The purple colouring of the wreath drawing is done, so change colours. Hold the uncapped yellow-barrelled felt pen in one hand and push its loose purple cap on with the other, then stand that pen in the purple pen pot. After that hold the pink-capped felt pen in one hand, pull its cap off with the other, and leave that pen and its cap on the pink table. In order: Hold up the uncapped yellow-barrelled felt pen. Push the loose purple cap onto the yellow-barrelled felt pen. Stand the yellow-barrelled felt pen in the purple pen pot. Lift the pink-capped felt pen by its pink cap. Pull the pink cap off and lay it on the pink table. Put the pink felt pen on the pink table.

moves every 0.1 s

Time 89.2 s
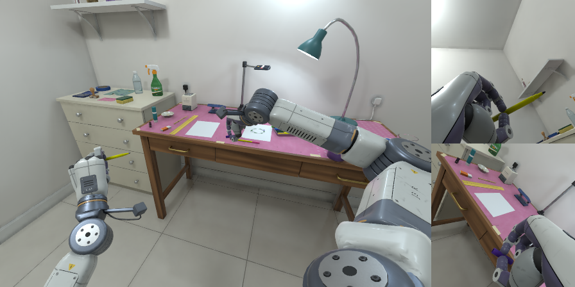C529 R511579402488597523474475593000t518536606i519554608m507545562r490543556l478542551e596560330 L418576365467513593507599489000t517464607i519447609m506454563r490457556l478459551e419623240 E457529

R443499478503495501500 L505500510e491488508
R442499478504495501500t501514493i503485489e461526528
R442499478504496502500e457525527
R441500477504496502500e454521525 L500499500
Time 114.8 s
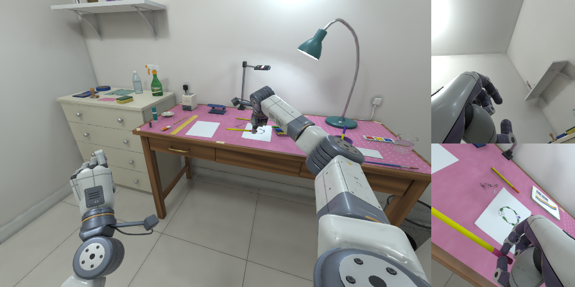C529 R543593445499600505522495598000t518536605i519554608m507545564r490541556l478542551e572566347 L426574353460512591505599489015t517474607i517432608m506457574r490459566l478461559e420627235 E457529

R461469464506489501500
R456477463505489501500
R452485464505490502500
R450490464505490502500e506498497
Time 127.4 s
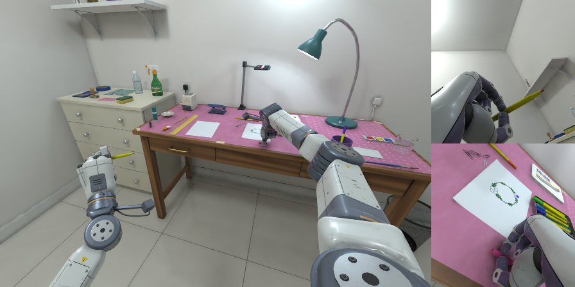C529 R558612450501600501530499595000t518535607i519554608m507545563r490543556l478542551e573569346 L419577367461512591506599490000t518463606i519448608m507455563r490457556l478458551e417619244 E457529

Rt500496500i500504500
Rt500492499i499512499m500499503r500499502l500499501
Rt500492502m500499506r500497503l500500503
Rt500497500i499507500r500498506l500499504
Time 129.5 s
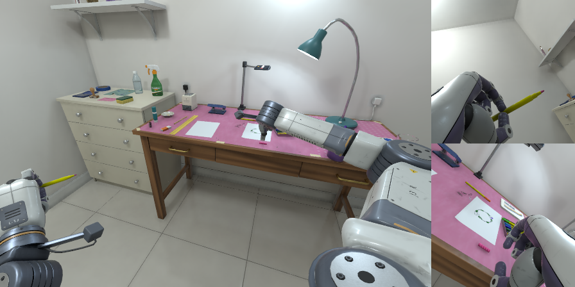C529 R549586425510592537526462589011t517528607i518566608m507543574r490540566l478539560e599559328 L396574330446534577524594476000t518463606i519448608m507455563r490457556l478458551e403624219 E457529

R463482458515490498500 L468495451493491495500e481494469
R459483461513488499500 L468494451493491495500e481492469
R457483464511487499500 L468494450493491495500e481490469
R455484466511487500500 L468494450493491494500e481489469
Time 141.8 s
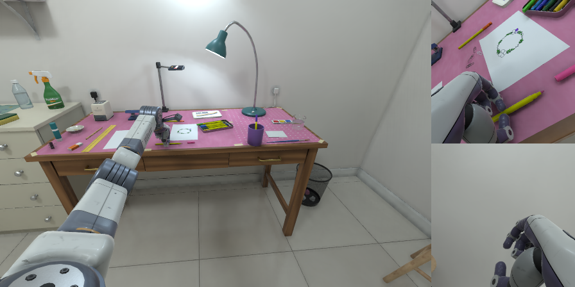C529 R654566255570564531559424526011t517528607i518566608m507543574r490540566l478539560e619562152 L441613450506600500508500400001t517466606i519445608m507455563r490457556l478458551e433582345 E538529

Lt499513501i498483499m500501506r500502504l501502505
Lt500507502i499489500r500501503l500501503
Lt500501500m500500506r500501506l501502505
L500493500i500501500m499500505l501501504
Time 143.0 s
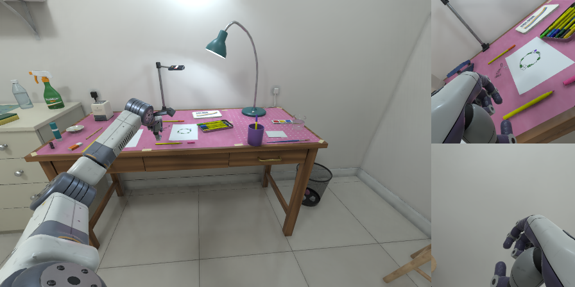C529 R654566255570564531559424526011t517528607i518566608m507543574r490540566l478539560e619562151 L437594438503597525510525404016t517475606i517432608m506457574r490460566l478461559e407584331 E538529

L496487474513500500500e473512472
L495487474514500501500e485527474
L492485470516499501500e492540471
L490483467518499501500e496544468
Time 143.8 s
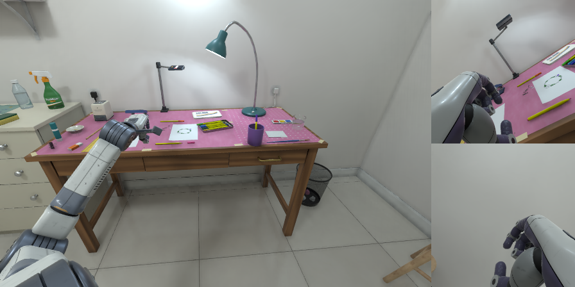C529 R654566255570564531559424526011t517528607i518566608m507543574r490540566l478539560e619562151 L432581417500578562510562422016t517475606i517432608m506457574r490460566l478461559e400606309 E538529

hold
hold
L500500500
L500500500
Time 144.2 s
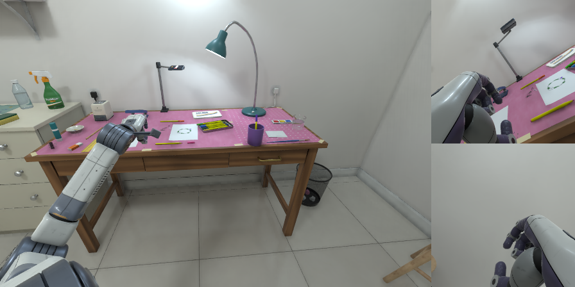C529 R654566255570565531559424526011t517528607i518566608m507543574r490540566l478539560e619562151 L431581416499577564510564424016t517475606i517432608m506457574r490460566l478461559e400608308 E538529

hold
hold
hold
hold
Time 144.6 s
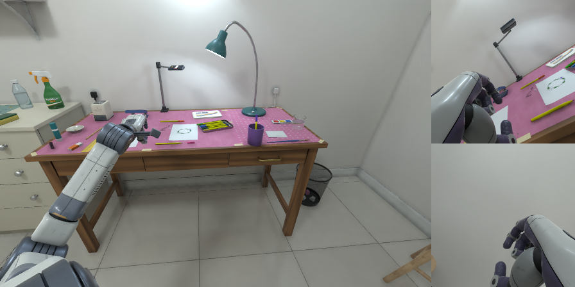C529 R654566255570564531559424526011t517528607i518566608m507543574r490540566l478539560e619562151 L431581416499577564510564424016t517475606i517432608m506457574r490460566l478461559e400608308 E538529

hold
hold
hold
hold
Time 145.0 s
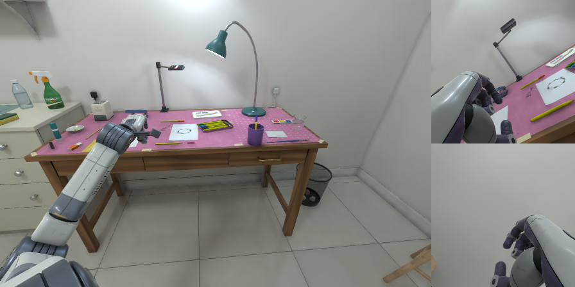C529 R654566255570564531559424526011t517528607i518566608m507543574r490540566l478539560e619562151 L431581416499577564510564424016t517475606i517432608m506457574r490460566l478461559e400608308 E538529

done
